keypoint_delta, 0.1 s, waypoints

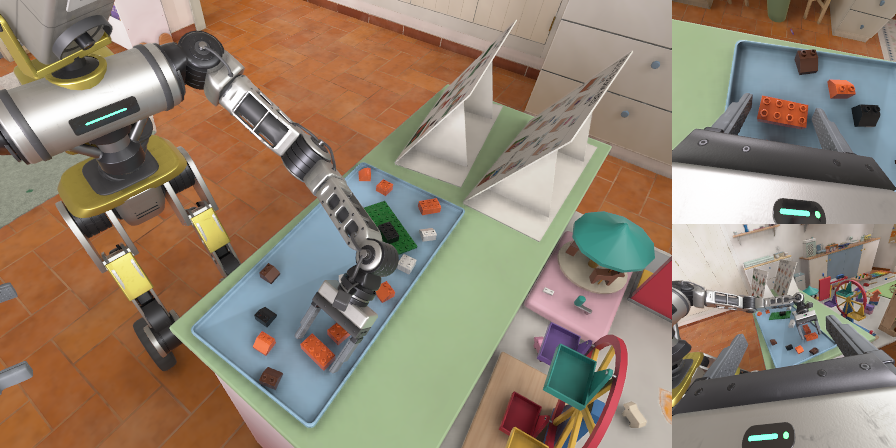R -370 432 209, 81 17 56, 57 -3 -82, 110. L -37 748 324, -52 67 -53, -71 0 70, 84. Base. Camera 774, 0 76 65, 100 0 0

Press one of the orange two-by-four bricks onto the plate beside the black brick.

R500501500 L500500499526500475472500527 B500500500
